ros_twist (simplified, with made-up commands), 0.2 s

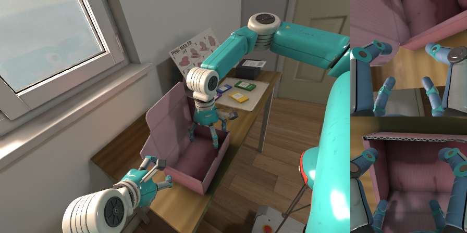R 438 -23 831, 0 0 -100, 63 77 0, 105, tips 0 -60 123, 59 0 123, 0 59 123, -60 0 123. L 471 219 872, 29 -67 -69, -92 -39 -1, 66, tips 0 40 123, 39 0 123, 0 -39 123, -39 0 123. Base. Camera 205 341 1273, 57 -55 -61, -78 -59 -20

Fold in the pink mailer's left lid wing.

right_twist: {linear: {x: 0.064, y: 0.020, z: -0.168}, angular: {x: -0.03, y: 0.00, z: 0.00}}
right_gripper: {position: 0.105}
right_thumb: {thumb_x: 0.000, thumb_y: 0.000, thumb_z: 0.000}
right_index: {index_x: 0.000, index_y: 0.000, index_z: 0.000}
right_middle: {middle_x: 0.000, middle_y: 0.000, middle_z: 0.000}
right_ring: {ring_x: 0.000, ring_y: 0.000, ring_z: 0.000}
left_twist: {linear: {x: 0.093, y: -0.093, z: 0.006}, angular: {x: -0.09, y: 0.02, z: 0.03}}
left_gripper: {position: 0.066}
left_thumb: {thumb_x: 0.000, thumb_y: 0.000, thumb_z: 0.000}
left_index: {index_x: 0.000, index_y: 0.000, index_z: 0.000}
left_middle: {middle_x: 0.000, middle_y: 0.000, middle_z: 0.000}
left_ring: {ring_x: 0.000, ring_y: 0.000, ring_z: 0.000}
cmd_vel: {linear: {x: 0.000, y: 0.000}, angular: {z: 0.00}}
